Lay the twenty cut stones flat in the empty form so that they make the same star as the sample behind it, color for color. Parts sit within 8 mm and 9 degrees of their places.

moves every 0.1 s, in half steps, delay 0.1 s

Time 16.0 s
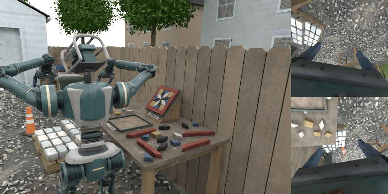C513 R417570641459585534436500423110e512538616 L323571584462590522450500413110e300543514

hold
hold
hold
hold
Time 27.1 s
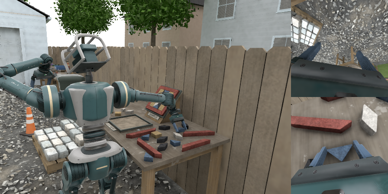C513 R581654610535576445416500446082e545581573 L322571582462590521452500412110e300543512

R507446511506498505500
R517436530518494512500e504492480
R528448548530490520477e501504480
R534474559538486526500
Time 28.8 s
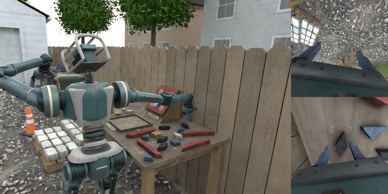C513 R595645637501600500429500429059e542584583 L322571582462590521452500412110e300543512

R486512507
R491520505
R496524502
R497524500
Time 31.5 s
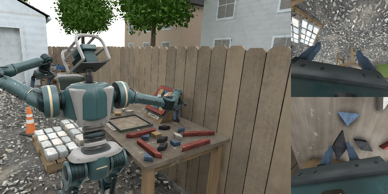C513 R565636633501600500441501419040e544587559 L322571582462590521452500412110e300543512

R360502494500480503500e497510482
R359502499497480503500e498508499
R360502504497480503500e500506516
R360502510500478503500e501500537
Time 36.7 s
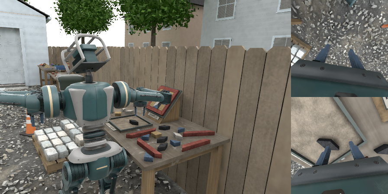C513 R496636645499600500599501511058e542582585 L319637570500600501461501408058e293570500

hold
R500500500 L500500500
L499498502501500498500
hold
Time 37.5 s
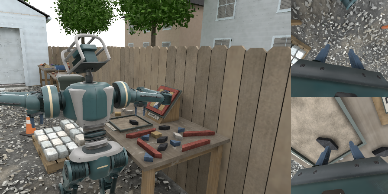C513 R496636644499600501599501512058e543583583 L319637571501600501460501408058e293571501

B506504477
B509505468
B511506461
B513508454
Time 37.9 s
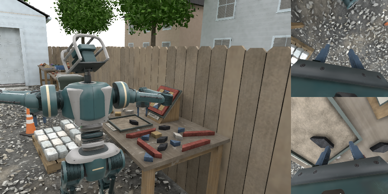C513 R503636639499600501600501503058e544583575 L320637582501600501452501412058e288571514

B515509448
B517510441
B518510435
B519510430
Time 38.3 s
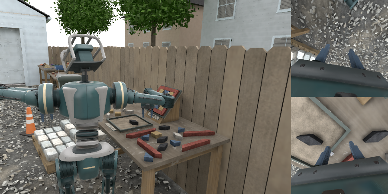C513 R515636629499600501599501486058e544583558 L325637603501600500438501421058e281571542

B521511426
B523512422
B523513420
B523513417
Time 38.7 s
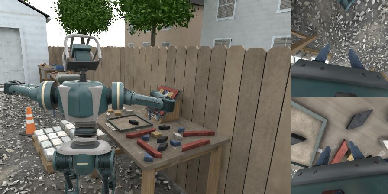C513 R528635611499600502593501464058e540583536 L336637630501600500422501438058e281571580

B524513416
B525513415
B524512416
B524512416
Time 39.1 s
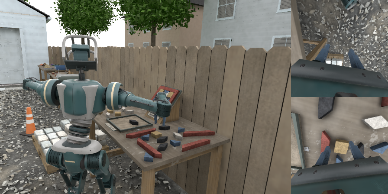C513 R536635592500600502583501445058e533583519 L353637652501600500410501456058e286571611

B523512418
B523512420
B522512424
B520512428
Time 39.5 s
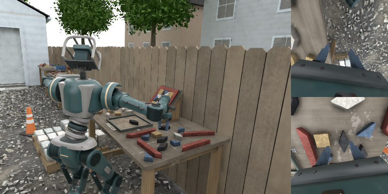C513 R540635570500600502567501426058e519583499 L377637672501600499402501479058e303571648

B519511433
B517510438
B516509444
B514507451
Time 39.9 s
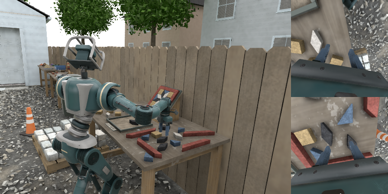C513 R539636550501600502550501413058e501583483 L402637684501600499400501501058e327571681

B512506457
B510506464
B508505472
B505504481
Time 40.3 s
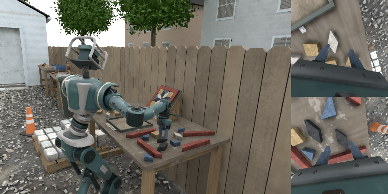C513 R537636540501600502541501409058e493583478 L415637688501600499401501511058e338571691

B503502489
hold
hold
hold
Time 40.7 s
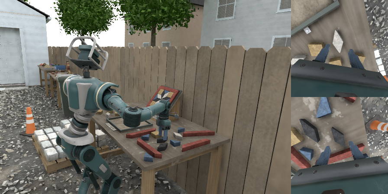C513 R536636538501600501538501408058e490583477 L418637689501600499401501514058e343571695

hold
hold
R498524499499500502500 L504526501502500501500
R496546499 L509548502
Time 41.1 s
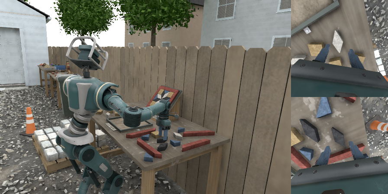C513 R536637537500600501538501408058e490583477 L418639689501600500401501513058e344571695

R497546500 L507548501503500500500
R498532499 L504530501
R498516499 L500516500
hold
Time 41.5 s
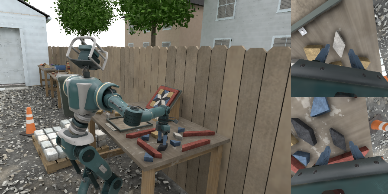C513 R536645537500600501538501408058e490582477 L419646689501600501401501514058e346574696

hold
hold
L503512497
L504526493
L502530494
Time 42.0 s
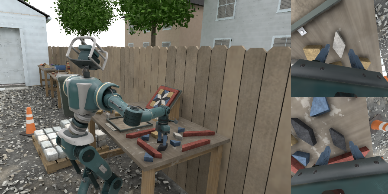C513 R536645538500600501538501408058e490582477 L419648689501600501401501514058e347575696

L501524498
hold
L500504500
hold
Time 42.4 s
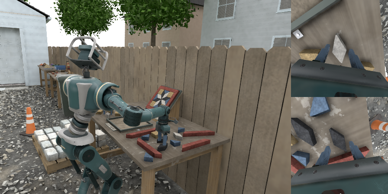C513 R536645538500600501538501408058e490582477 L420652688501600501401501514058e348576696

L499500502499500502460
L499500502499500502460
L500500500500500500460
L501500498501500498460
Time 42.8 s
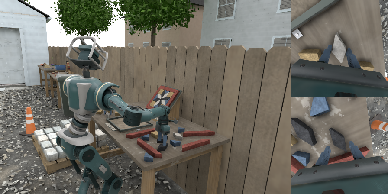C513 R536645538500600501538501408058e490582477 L420652688500600500401500514041e348576696

L500500500500500500490
L500500500500500500490
L500500500500500500490
hold
hold
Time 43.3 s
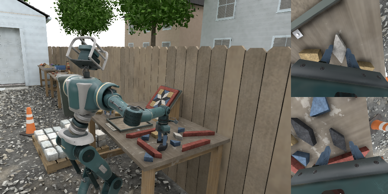C513 R536645538500600501538501408058e490582477 L420652688501600500401501514040e348576696

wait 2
L500474500500500500504
L505446494
L527432473500502500500
L553436448e558470511
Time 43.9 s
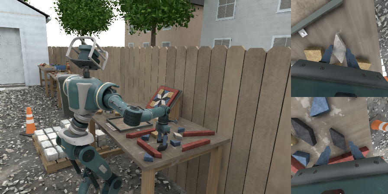C513 R535644538500600501538501408058e490582477 L422644686501600500401501514040e348573697

L575458427500504500500e592476513
L588482414500504500500e613486510
L593496408498504499500
L594498407498504499500
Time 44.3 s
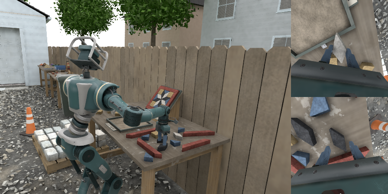C513 R536645538500600501538501408058e490582477 L439638669500600501401500517040e371570698

L594498407500506500500
L593500405501506498500
L593498405500504497500
L590500408498504499500
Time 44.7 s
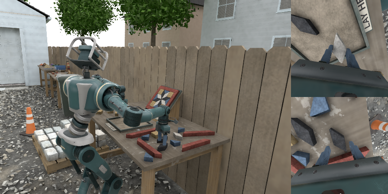C513 R536645538500600501538501408058e490582477 L456638651500600501402500520040e392570694

L581502419498504499500
L567506434500504500500
L547510456
L527512473
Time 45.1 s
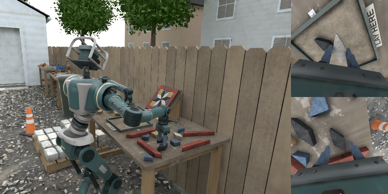C513 R536645538500600501538501408058e490582477 L473640635500600501403500523040e416573681

L512508489
hold
hold
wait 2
R503516503499502502500 L497504500500502500490
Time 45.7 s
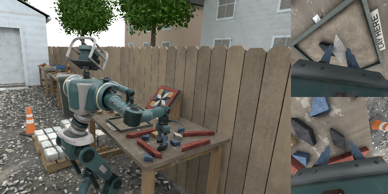C513 R536645538500600501538501408058e490582477 L475641633500600501403500523040e417574680

R506530505499504502500 L496512499
R506532502 L497524500e499504502
R502524501500502500460 L499530502
R498514499500500500460 L502528501
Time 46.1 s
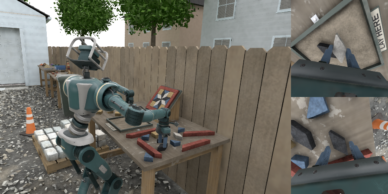C513 R537650538499600500537501407058e493582478 L474644633500600501403500523040e417575680

R500504500500500500460 L502526501
R500500500500500500460 L503518500
R500500500500500500490 L503512500
R500500500500500500490 L502508501
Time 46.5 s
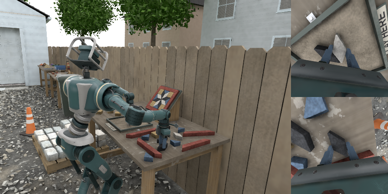C513 R536651538499600500536501407040e493581478 L474649633500600501403500523040e418578680

R500500500500500500490
L500502500
hold
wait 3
R500500500500500500504 L500502500500500500510
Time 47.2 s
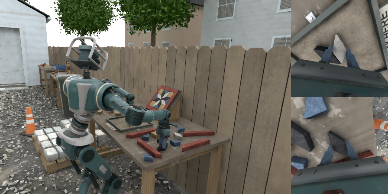C513 R536651538499600500536501407040e493581478 L474650633500600501403500523040e418578680

hold
hold
hold
R500486500 L500490503
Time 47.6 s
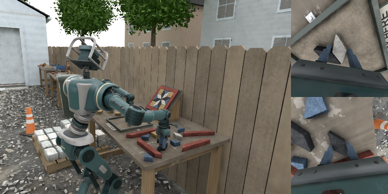C513 R536651538499600500536501407040e493581478 L474650633500600501403500523050e418578679

R502460501 L499472504
R492438516 L497460523500504500508
R470428543500498500500 L495462553500508500500
R448442573500496500500e529498521 L494474577500512500500
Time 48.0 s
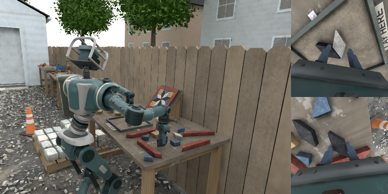C513 R534640542499600500537501407040e493581478 L474644639500600501403500526058e415574682

R430470595500494500500e547490534 L492488589500514500500
R424490606502494501500e565476550 L494496593500512500500
R419500609502494501500e576470568 L492500595500512500500
R417500611502494501500e584464587 L492500595500514500500
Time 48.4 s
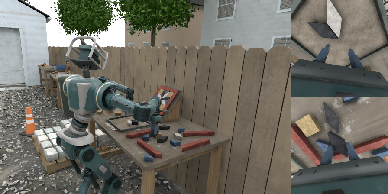C513 R518636563500600500541500409040e506577489 L473642658500600501406500535058e405573689

R417500611502494501500e583460607 L491500593500514500500
R417500611502494501500 L492500592500514500500
R419500612502494501500 L492502592500514500500
R419500612502494501500 L491500593500514500500
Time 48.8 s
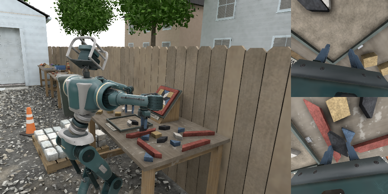C513 R501636586500600500545500411040e523569515 L471642678500600500411500545058e398574692

R419500612502496501500e535472668 L491500593500512500500
R417500611502494501500e516476670 L492500592500512500500
R419500612502494501500e497484665 L493502590500514500500
R419500612502494501500e482492655 L492502592501514498500
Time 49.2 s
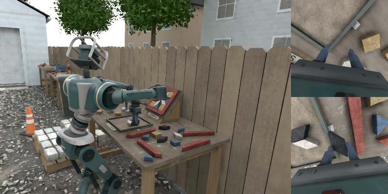C513 R486636606500600500549500413040e528564542 L470642695500600500415500552058e396574693

R419498612502494501500e467500648 L492502592501514498500
R424500606502494501500e459504629 L491506583500512500500
R433504592e453504609 L494512570500510500500
R450508570503498500500e460508578 L495518550501508498500
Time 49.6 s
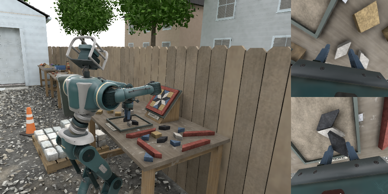C513 R467637630499600500552500415040e519564579 L468644716500600500420500561058e398577692

R468510549503498500500 L497518529
R483510524502498501500 L500514513502502501500
R494506511
hold
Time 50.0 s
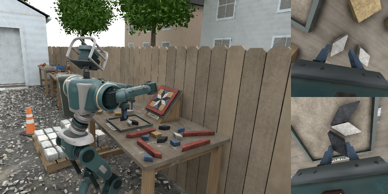C513 R463639637499600501553501415040e515566586 L468646720500600500422500562058e400579691

hold
hold
R503506497501500498490 L504512501
R504514495 L509524502501502498500
R505524497500500497500 L507528501
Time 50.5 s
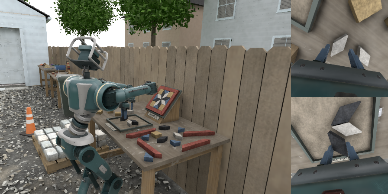C513 R463640637500600501553501415040e516566585 L469648720500600501422500563058e401581691

R504530498 L503522500500500500460
R501530498 L501514498500500500460
R501524498 L500506500500500500460
R503518500
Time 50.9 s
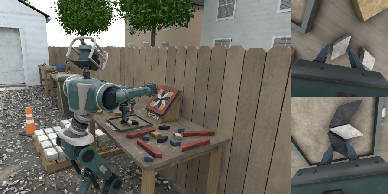C513 R464646636501600501553500415040e515570586 L470652720501600501422500563058e402582690

R503512500
R503508500
R500504500 L500500500500500500460
L500500500500500500460
